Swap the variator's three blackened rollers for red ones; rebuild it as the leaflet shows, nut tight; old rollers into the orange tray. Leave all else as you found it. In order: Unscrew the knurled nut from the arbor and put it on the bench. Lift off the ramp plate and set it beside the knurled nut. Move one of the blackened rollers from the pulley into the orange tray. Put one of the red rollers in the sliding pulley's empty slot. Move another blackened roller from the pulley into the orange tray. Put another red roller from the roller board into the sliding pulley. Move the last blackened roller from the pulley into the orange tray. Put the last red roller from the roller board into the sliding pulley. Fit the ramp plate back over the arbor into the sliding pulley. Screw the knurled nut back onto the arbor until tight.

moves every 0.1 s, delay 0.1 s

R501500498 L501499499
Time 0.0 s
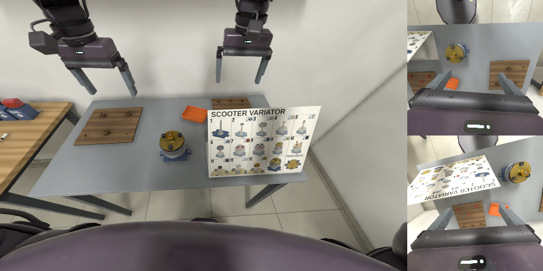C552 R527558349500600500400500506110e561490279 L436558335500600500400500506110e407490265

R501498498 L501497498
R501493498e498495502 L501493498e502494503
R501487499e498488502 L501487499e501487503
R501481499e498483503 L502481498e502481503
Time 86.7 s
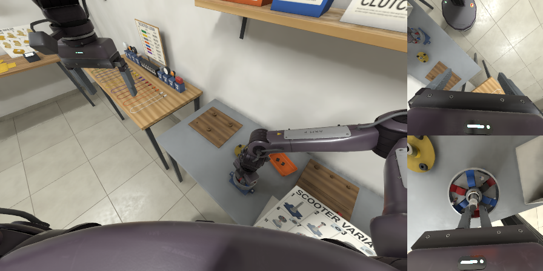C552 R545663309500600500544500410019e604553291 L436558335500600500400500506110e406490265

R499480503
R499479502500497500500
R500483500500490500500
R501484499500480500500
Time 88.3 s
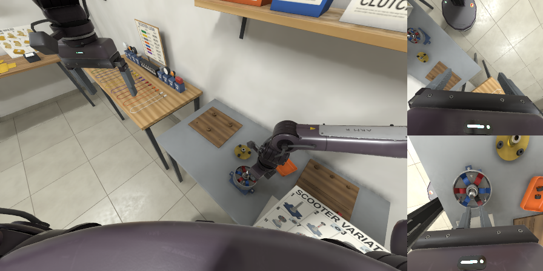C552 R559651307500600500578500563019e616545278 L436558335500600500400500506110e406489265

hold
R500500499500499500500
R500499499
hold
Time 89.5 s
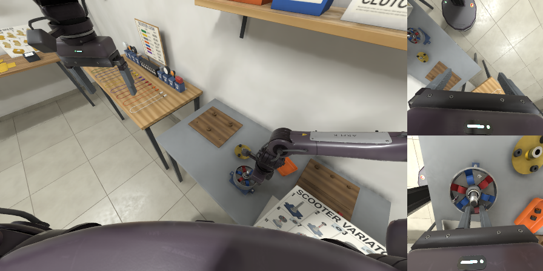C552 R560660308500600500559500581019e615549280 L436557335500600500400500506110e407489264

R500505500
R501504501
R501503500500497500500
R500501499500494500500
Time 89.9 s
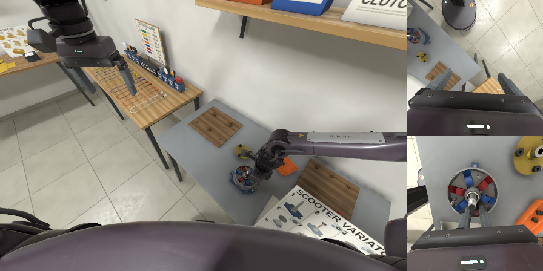C552 R560662309500600500559500581019e614550281 L436557335500600500400500506110e407489264

R500500499500493500500e502506498
R500500499500493500500
R500500499500495500500
hold
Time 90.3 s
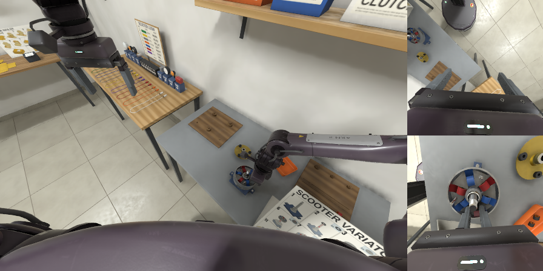C552 R560663309500600500551500586019e615552280 L436558335500600500400500506110e406489265

R499500499500499500500
R499500499500499500492
hold
hold
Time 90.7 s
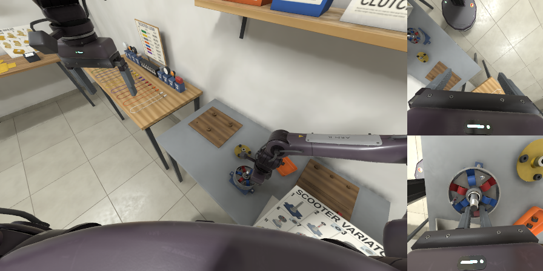C552 R560663309500600500548500588019e614552281 L436558335500600500400500506110e406489265

hold
hold
R500500498500500500496
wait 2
R500493498
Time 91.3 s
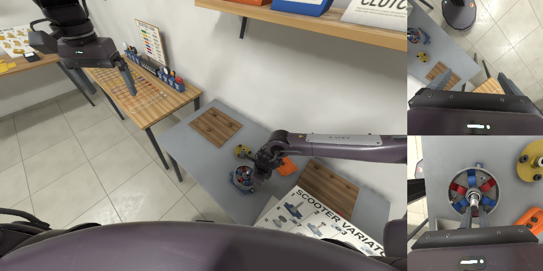C552 R560663309500600500548500588014e615552281 L436558335500600500400500506110e406489265

R500487498
R499483499
R499481499
R499478498500501500500
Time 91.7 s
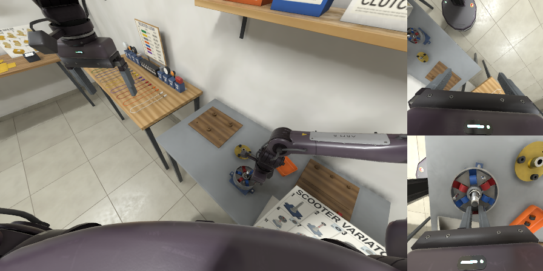C552 R560658308500600500548500588014e616549279 L436558335500600500400500506110e406489264

R501477498500503500500
R509481502500509500500
R518486507500516500500
R531495512500524500500
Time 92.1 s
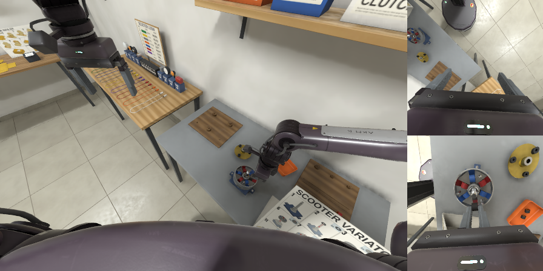C552 R562650309500600500554500584014e618546276 L436558335500600500400500506110e407489265

R542504516500530500500
R548511518500534500500
R549515520501535500500
R548518520501536499500
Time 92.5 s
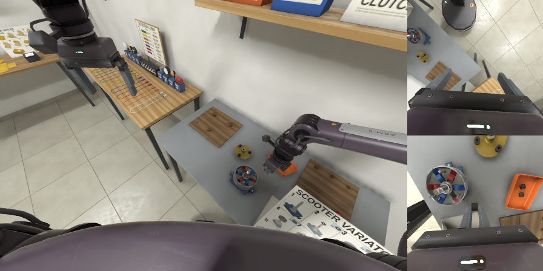C552 R579651316500600499585501553014e623548268 L436558335500600500400500506110e406489265

R547519519501536499500e500506500
R545521518501535500500e497506506
R544523518500535500500e494510511
R540525516500533499500
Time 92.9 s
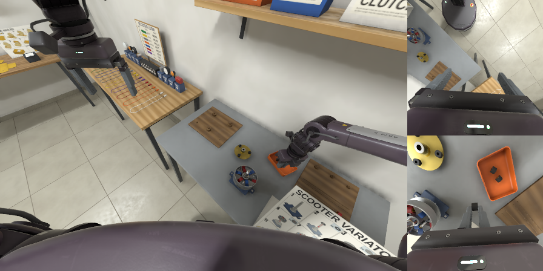C552 R600660325499600500600501501014e624551266 L436558335500600500400500506110e406490265

R534525514501529499500
R522520509501522499500
R512515504501515499500
R504507501501507500500
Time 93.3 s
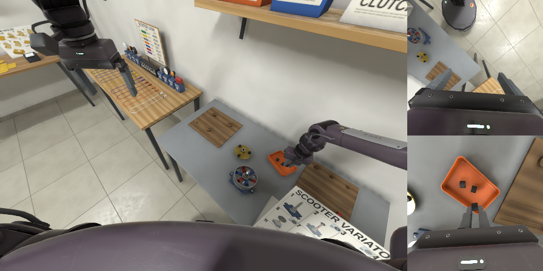C552 R615672331500600499589500455014e620558271 L436559335500600500400500506110e406490264

R500501499500502500500
hold
hold
hold
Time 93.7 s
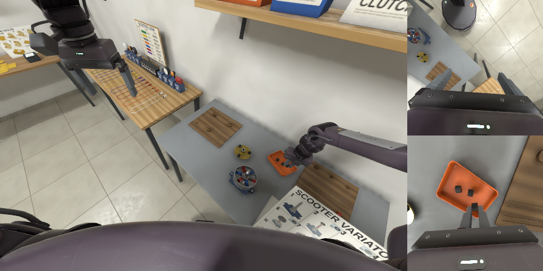C552 R616673332500600500587500451014e620559272 L436558335500600500400500506110e406490265

hold
hold
R498498499
hold
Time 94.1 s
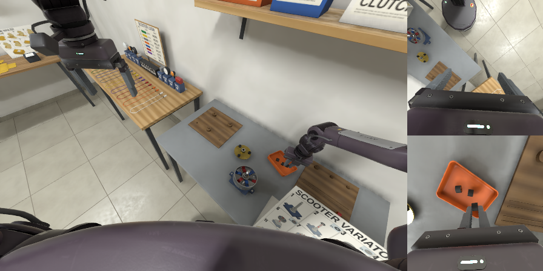C552 R616673332500600500587500452014e620559272 L436559335500600500400500506110e406490265

hold
hold
R499506499
R499512499
R499514499501500500500
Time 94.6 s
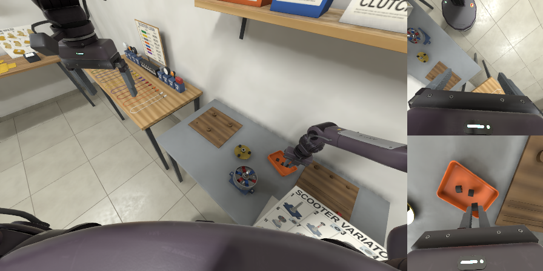C552 R616674332500600500587500452014e620559272 L436558335500600500400500506110e406490265

R500513500
R500512499
R499510499500500500512
R499505498
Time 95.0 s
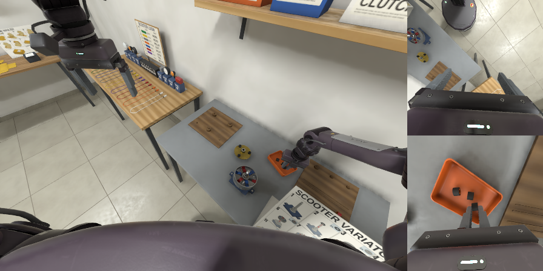C552 R616681332500600500587500452014e618563274 L436559335500600500400500506110e406490264

hold
hold
hold
hold
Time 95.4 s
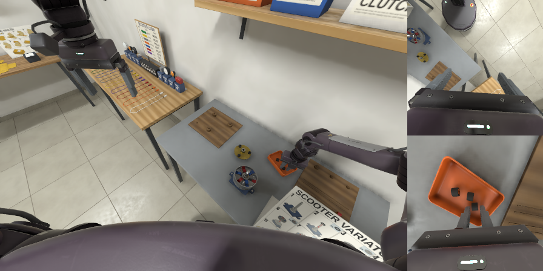C552 R616682332500600500587500451026e617564274 L436559335500600500400500506110e406490264

hold
hold
R499489499
R500480498
R505480491500501500500
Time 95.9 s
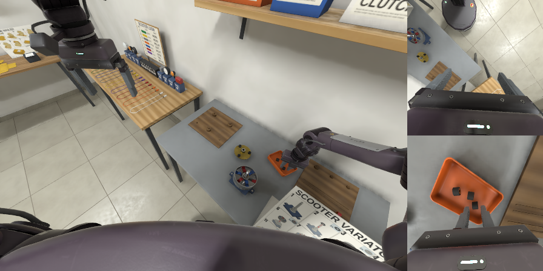C552 R616679332500600500587500452026e618563274 L436559335500600500400500506110e406490264

R511486481500503500500
R521490469500504500500
R529492459500505500500
R533493453500506500500
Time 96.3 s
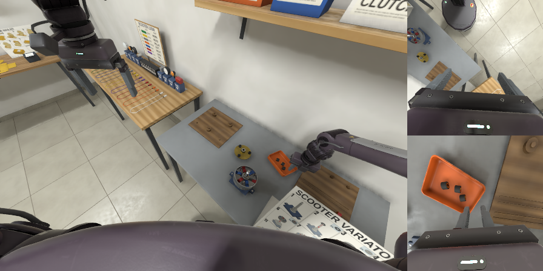C552 R623674322500600500585500447026e624558264 L436559335500600500400500506110e406490264

R534495451500507500500
R534496451500507500500
R534497451500506500500
R534498451500506500500
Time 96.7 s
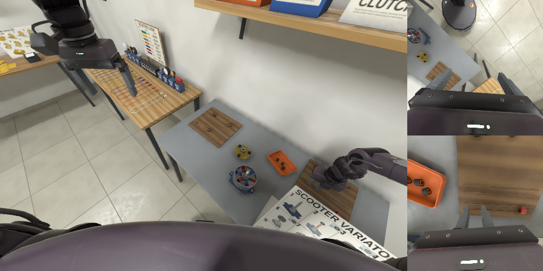C552 R638672301500600501579500439026e630555246 L436558335500600500400500506110e406490265

R534499451499507500500
R532501453500506500500
R528503458500505500500
R521504468500504500500e499500488
